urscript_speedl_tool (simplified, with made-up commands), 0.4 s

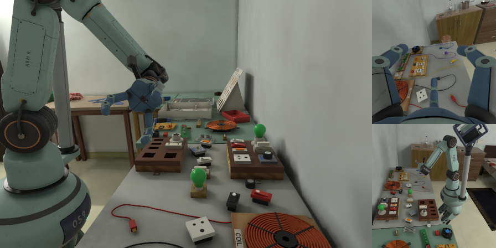R -113 116 444, -3 24 -97, -74 65 18, 105, tips 0 -64 146, 51 30 147, -51 29 147. Base. Camera 416, -1 29 96, 100 5 0

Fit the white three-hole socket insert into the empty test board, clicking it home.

speedl(in_tool([-0.043, -0.008, 0.012, -0.32, -0.07, 0.64]), a=5)
rq_move(108)
set_thumb([0.000, 0.029, 0.000])
set_index([-0.014, -0.008, 0.000])
set_middle([0.014, -0.008, 0.000])
set_base([0.000, 0.000, 0.000])
